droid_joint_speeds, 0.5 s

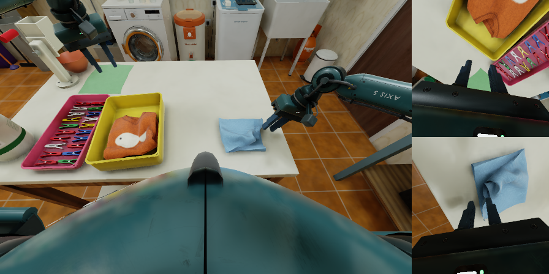R joints 78 62 -91 104 -80 64 -145, 441 -225 933, 1 40 -92, -4 92 40, 24. L joints 103 48 -96 77 -85 89 -120, 565 313 1091, 13 -1 -99, -51 86 -8, 36. Torso joints 439. Base. Head 0 55. Camera 101 -1 1356, 57 0 -82, 0 -100 0

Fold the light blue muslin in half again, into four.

[0.27, -0.09, -0.10, 0.13, -0.17, 0.30, 0.39, 0.78, 0.01, 0.00, 0.00, 0.00, 0.00, 0.01, 0.00, 0.67, -0.005, 0.000, 0.000, 0.000, 0.00, 0.00]
